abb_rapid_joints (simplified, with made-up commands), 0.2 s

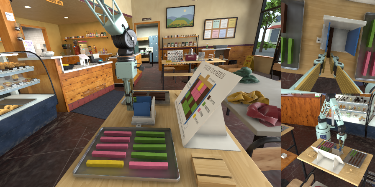R joints -23 36 105 0 39 57, 714 295 58, -1 0 -100, -56 -83 1, 12. Torso joints 58. Base. Camera 489 -356 367, 38 86 -33, 90 -42 -5
MoveAbsJ [-23.4,36.0,105.5,-0.1,38.9,57.2], v10, fine, tool0;
g_MoveTo 12.4;
Set_torso [58.0];
Set_base [0.0,0.0,0.0];

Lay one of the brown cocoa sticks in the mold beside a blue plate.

MoveAbsJ [-23.2,36.2,105.3,-0.2,38.5,57.1], v30, fine, tool0;
g_MoveTo 11.0;
Set_base [0.1,0.1,0.0];
